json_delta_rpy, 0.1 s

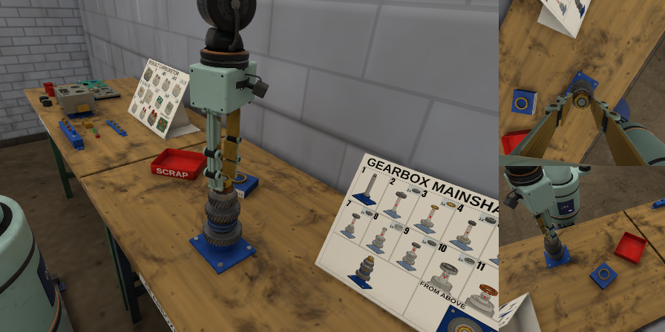R 510 -175 226, 0 0 -100, -92 -39 0, 49. Camera 168 -640 578, 58 65 -50, 76 -64 5

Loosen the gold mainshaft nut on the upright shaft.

{"arm": {"rotation": {"roll": 0.0, "pitch": 0.0, "yaw": -8.9}}}
